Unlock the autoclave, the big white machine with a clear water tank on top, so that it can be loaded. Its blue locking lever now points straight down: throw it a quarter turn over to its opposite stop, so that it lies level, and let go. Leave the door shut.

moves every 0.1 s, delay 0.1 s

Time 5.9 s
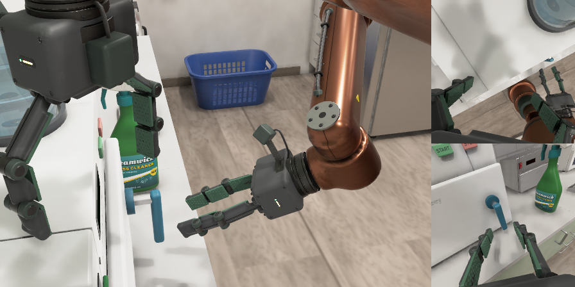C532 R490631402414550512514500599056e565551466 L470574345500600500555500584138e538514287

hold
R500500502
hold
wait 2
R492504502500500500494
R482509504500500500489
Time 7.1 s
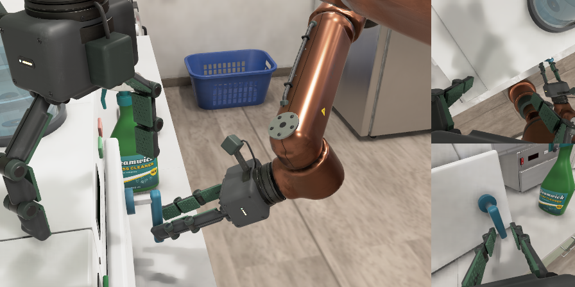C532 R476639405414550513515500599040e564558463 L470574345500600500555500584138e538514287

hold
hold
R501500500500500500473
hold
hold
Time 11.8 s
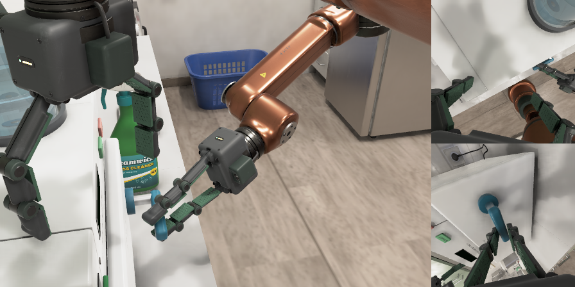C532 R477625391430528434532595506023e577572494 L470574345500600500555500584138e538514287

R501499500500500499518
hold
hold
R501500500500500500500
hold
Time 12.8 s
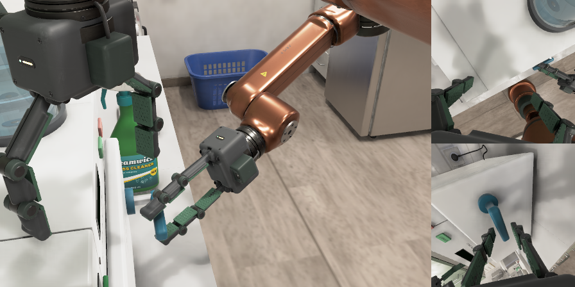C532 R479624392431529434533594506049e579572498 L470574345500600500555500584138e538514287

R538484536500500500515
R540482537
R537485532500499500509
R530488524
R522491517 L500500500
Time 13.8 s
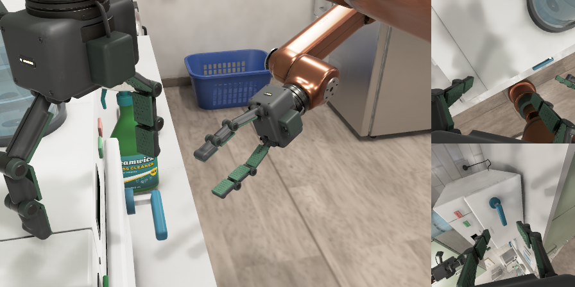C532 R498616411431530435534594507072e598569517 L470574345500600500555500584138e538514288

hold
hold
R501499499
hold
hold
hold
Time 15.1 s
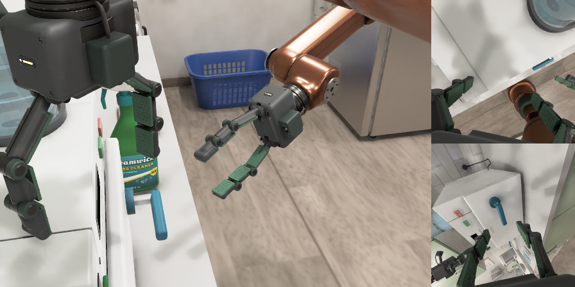C532 R498615411431530434534594507072e599570517 L470574345500600500555500584138e538514288

done
